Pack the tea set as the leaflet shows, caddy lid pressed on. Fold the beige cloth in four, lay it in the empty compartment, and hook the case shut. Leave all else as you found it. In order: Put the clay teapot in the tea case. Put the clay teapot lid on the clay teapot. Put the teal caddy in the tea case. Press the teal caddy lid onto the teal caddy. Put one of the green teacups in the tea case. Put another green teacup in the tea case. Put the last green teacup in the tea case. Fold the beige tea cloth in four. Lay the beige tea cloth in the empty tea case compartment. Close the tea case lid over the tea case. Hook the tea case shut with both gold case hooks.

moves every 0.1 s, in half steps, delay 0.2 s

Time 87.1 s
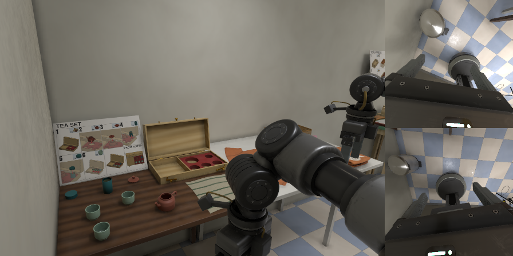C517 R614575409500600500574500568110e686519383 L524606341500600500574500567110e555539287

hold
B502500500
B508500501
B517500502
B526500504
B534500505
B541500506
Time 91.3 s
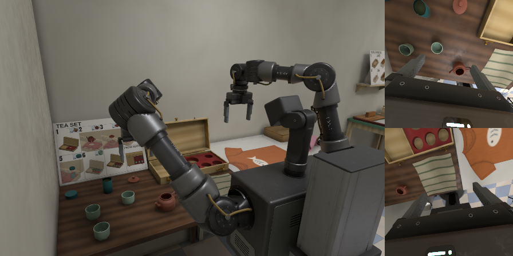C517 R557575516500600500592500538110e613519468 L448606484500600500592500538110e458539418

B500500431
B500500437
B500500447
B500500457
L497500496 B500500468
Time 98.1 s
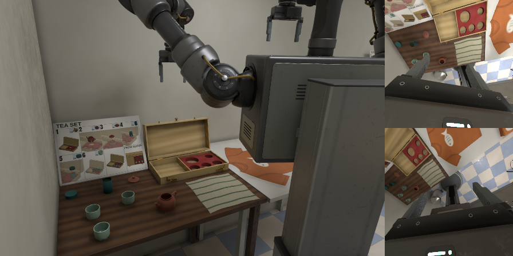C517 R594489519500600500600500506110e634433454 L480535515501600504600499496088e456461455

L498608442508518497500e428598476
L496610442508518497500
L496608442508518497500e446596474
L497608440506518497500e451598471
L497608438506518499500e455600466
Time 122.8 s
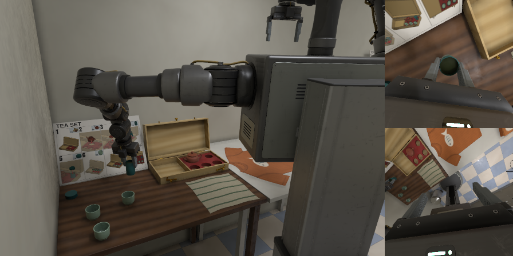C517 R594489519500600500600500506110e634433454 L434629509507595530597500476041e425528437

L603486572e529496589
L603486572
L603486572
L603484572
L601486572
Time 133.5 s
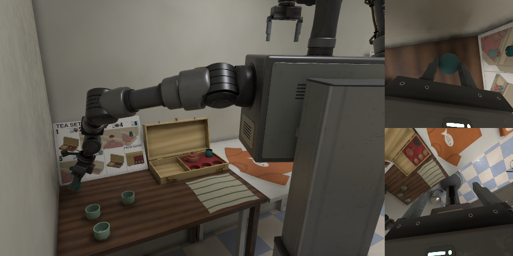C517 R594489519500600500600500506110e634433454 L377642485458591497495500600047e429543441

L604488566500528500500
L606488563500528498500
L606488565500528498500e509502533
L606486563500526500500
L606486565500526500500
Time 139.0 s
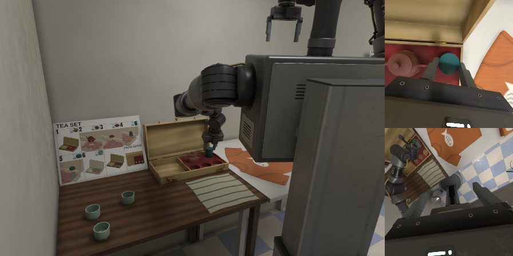C517 R594489519500600500600500506110e634433454 L528635576488590541596500528047e494556505

L500496500
hold
hold
hold
L500506500
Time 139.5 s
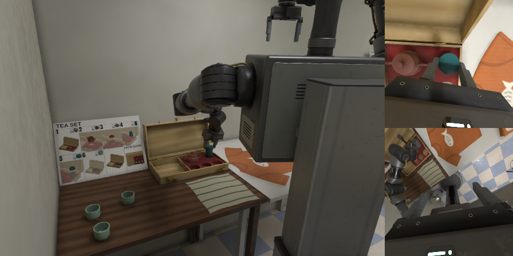C517 R594489519500600500600500506110e634433453 L528633575488590541596500528047e494554505

L500512500
L500520500
L500522500
L500522498
L500516500
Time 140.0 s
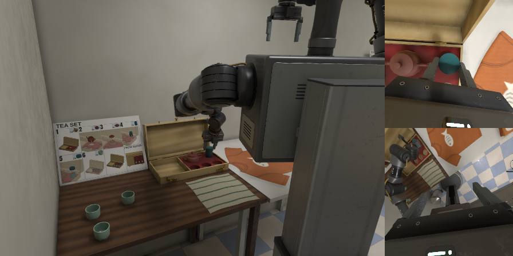C517 R594489519500600500600500506110e634433454 L528636575488590541596500528047e494555505

L502508500
L502504500500500500513
hold
hold
L500502500
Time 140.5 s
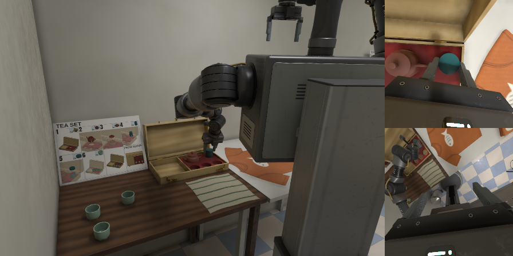C517 R594488519500600500600500506110e634433454 L528638575488590541596500528047e495557504

L498496500
L498482498
L495466491
L479456467498500498500e455478494
L461458439496500499500
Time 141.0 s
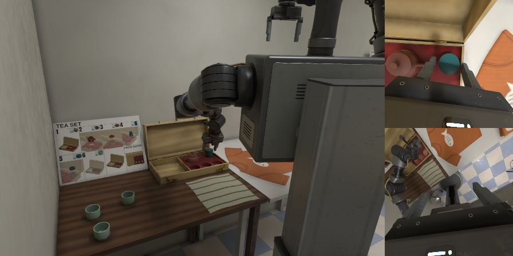C517 R594489519500600500600500506110e634433454 L528637575488590541596500528060e495557504

L441474414494500499500
L433492401494500499500
L426504395494500499500
L426506394494500499500e405498441
L428506393494500499500e409480444
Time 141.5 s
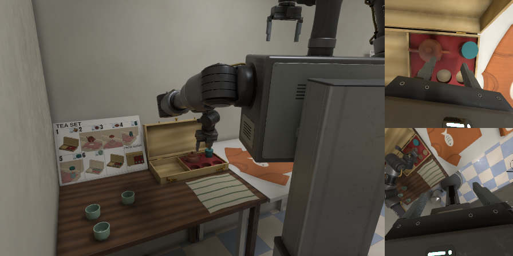C517 R594489519500600500600500506110e634433454 L517630558489592538596500527060e478554499

L430504391494500499506e412476440
L430504391494500499500e415482431
L430506391494500499500
L428506391493498497500
L428504393493500497500
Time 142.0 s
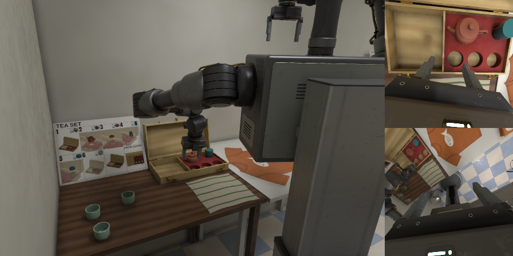C517 R594489519500600500600500506110e634432454 L500631532490593535596500527066e456552484

L428502393494500499500
L430504393494500499500
L430504393494500499500
L428504393494500499500
L430502395494500499500
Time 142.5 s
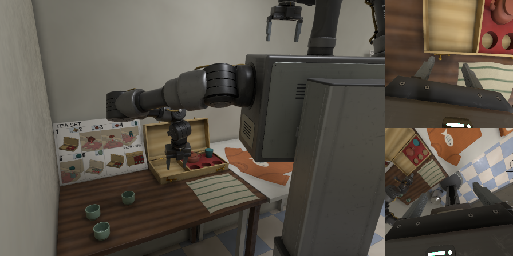C517 R594489519500600500600500506110e634432454 L482631507491595531596500528066e438548461

L430502395493500497500
L430502393
L432504395496500499500
L432502395496500499500
L430502395494500499500
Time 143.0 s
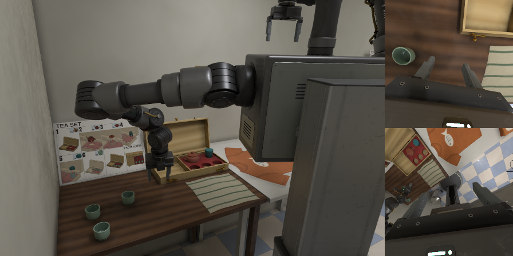C517 R594489519500600500600500506110e634432454 L465632481492596526596500527066e426537432

L428502395496500499500
L430502395495500497500e506428418
L431502397495500497500
L432502397496500499500
L430506393496500499500
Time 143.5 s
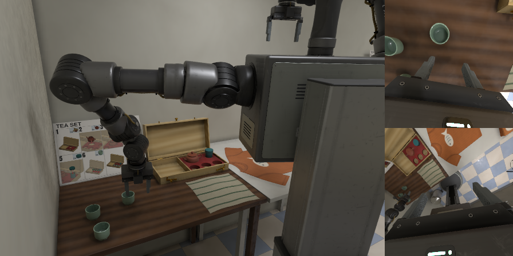C517 R594489519500600500600500506110e634433454 L448633455494597522596500527066e424518410

L430508395496500499500
L431512397496500499500
L435514402494500499500
L451514424
L467510450
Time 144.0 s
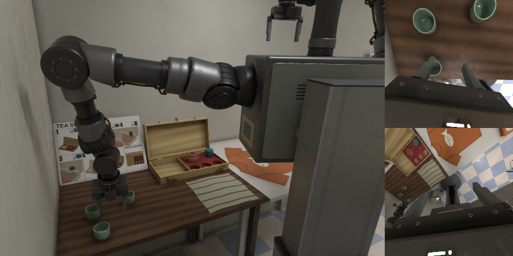C517 R594489519500600500600500506110e634433453 L431635430495598518596500527066e427507399

L484506474
hold
hold
hold
hold
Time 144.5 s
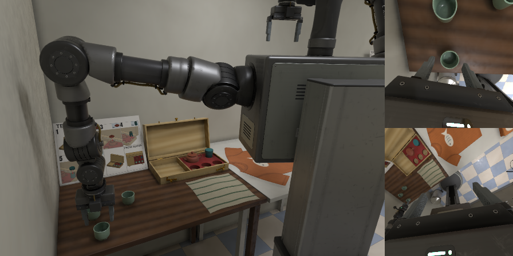C517 R594489519500600500600500506110e634433453 L425637421495598517596500527066e427506398

L503514504
L507530505
L507536503
L504532501
L500530500
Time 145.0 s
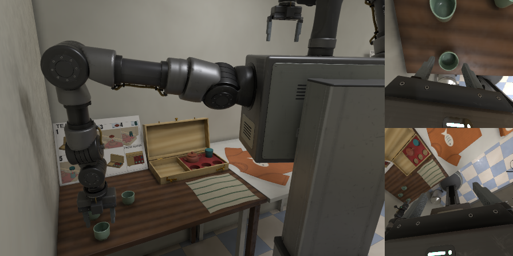C517 R594489519500600500600500506110e634433453 L426640421495598517596500527066e427509400

L502528500500500500460
L500520500500500500460
L500510500498500500460
L500504500498500500490
L500504500500500500490
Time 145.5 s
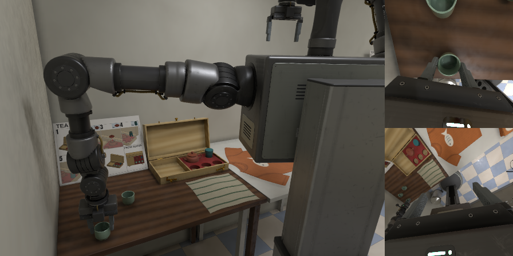C517 R594489519500600500600500506110e634433453 L426646422495598517596500527051e425515404

L500504500500500500490
hold
L500496500
L500484500
L500466500
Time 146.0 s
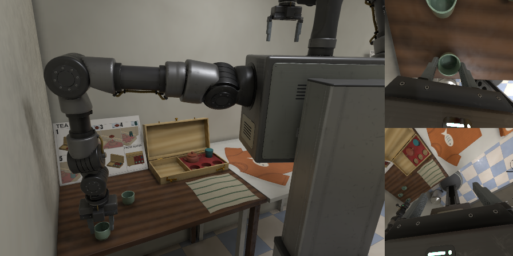C517 R594489519500600500600500506110e634433454 L426646422495598517596500527050e425515404

L502452498e512460468
L502456500e512462468
L502468500
L500484500
hold
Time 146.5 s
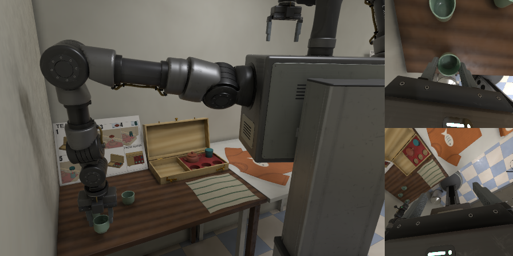C517 R594488519500600500600500506110e634433454 L426638421495599516596501527050e427508399

hold
hold
hold
L512498512500506500500
L526498529500512500500
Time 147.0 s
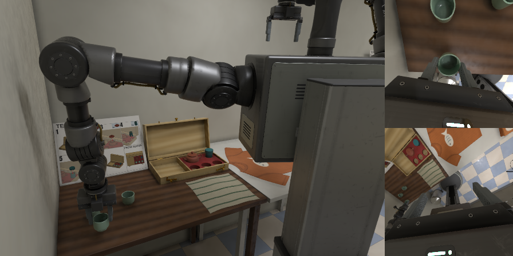C517 R594489519500600500600500506110e634433454 L425637422495599516596500527050e428507397

L546496556500522500500
L563496576500530500500
L576494590500536500500
L580494593500538498500
L581494595500538498500
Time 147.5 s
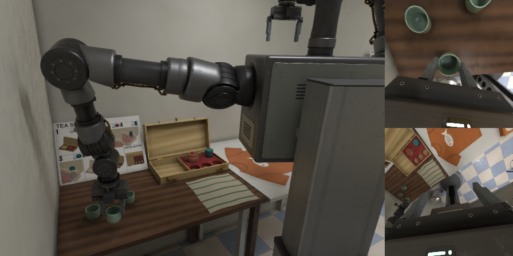C517 R594489519500600500600500506110e634433454 L435636433498599517599501511051e427508400

L581494595500538500500
L581496595500538500500
L580496593500538500500
L580494593500538500500
L582494595500540500500
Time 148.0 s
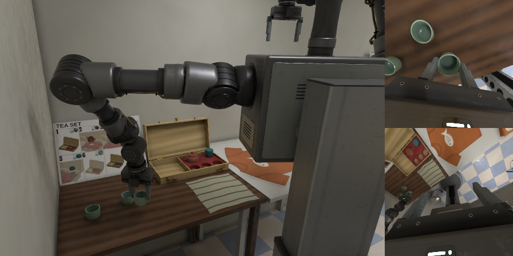C517 R594489519500600500600500506110e634433453 L455635456503599517598500479050e424519410

L581494595500540500500
L578494594500538500500
L580494593500538500500e524560610
L580494593500538500500e533552616
L581494595500538500500e542544619
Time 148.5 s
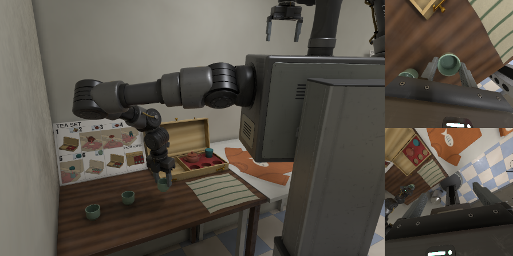C517 R594489519500600500600500506110e634433453 L474634479509598515586500448050e425536430

L580494593500538500500
L580494593500538500500
L580494591500538500500
L580494593500540500500
L580494593500540502500
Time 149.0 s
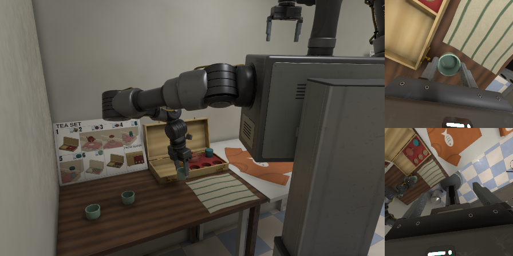C517 R594489519500600500600500506110e634433454 L494633502514598511565500424050e435547458

L580494591502538502500e577496602
L580494593502538500500e581482599
L578494594502538500500e584480591
L578494594500538500500
L578496592500538500500
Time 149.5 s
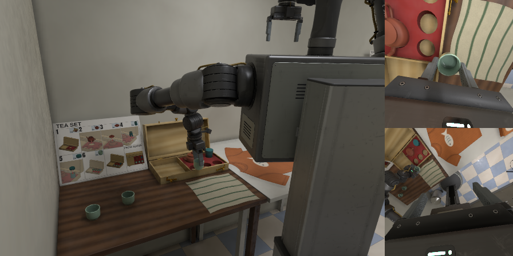C517 R594489519500600500600500506110e634432454 L513632524516598506536500407051e453548483

L578500592502538500500
L578504590502538500500
L571506585502534502500
L556506567502526502500
L537504545502518500500
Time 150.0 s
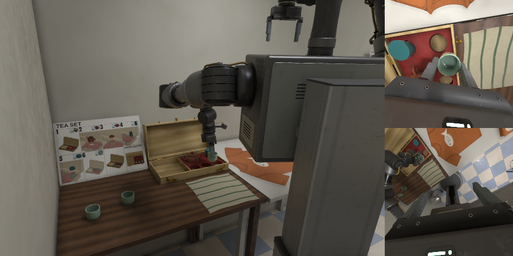C517 R594489519500600500600500506110e634433454 L533632547518598500504499400051e479546502

L515502522
hold
hold
L500500498
hold
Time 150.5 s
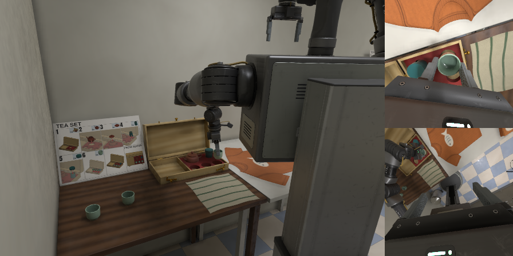C517 R594489519500600500600500506110e634432454 L539633555518598499493500400050e495545508

L502506500
L500514500
L500528498
L500538498
L500542498
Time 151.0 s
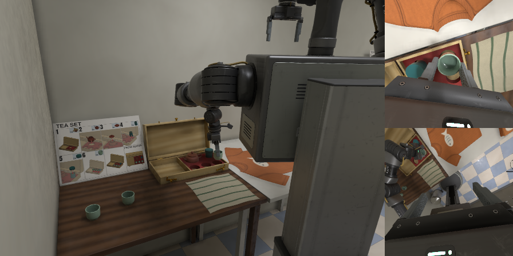C517 R595489519500600500600500506110e634433454 L539634554518598499493500400050e495545508

L500538500
L500532500
L500526500
L500518500
L500510500
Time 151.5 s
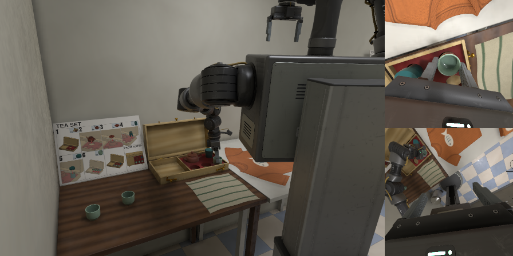C517 R594489519500600500600500506110e634433454 L539644554518598499493500400050e498551507

L500502500500502502510
L500502500500502502509
L500502500500500500500
hold
L498492498
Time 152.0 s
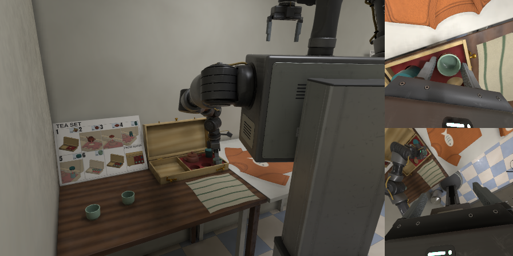C517 R594489519500600500600500506110e634433454 L539645554517599499493500400059e500552507

L498474498
L482460486500502500500
L461454465500506500500
L433462443500510500500
L415476429500514500500e387480462
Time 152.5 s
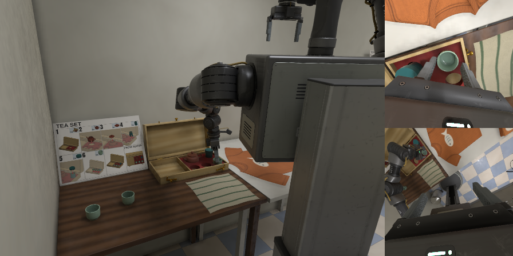C517 R595489519500600500600500506110e634432454 L537640553517599499492500400059e496550507

L406492421498516500500
L405498419498516500500
L405500419498514498500
L405500419498514498500
L405500419498514500507
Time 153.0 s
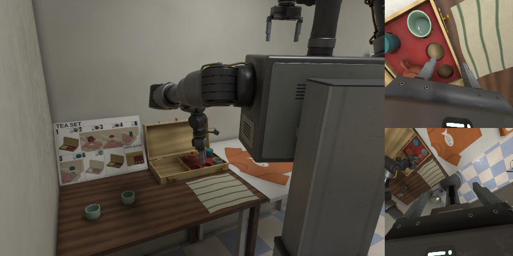C517 R594489519500600500600500506110e634433454 L516636536516599497481500402059e470546497

L405498419500516500500
L405498419500514500500
L405498419500514500500
L406498421498514500500e436476420
L406498421498516500500
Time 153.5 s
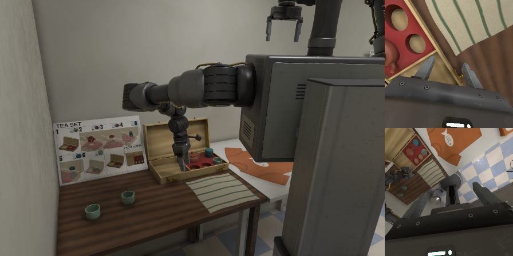C517 R594489519500600500600500506110e634433454 L493636516516599495469500405066e448544479

L406496421498516498500
L405498419500514498500
L406498421500514500500
L403498419500514500500
L408498422500514500500
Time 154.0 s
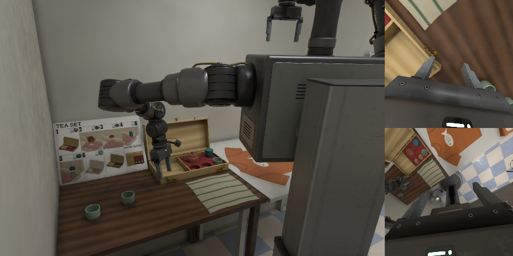C517 R594489519500600500600500506110e634433454 L470635497516598493457500410066e433538458

L408498420500514500500
L406498421500514500500
L406498421498514500500
L403498419498514500500
L406498421500516502500
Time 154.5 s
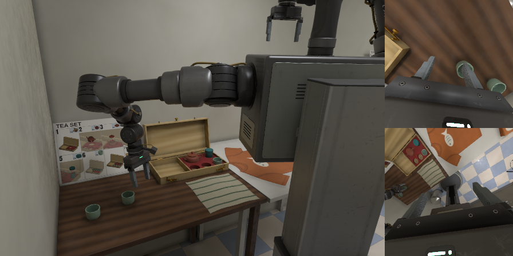C517 R594489519500600500600500506110e634433454 L447635477515598491446500416066e426532437

L406500421500514502500
L406502421500514500500
L408504422500514500500
L410508424500514500500
L422510435500512500500
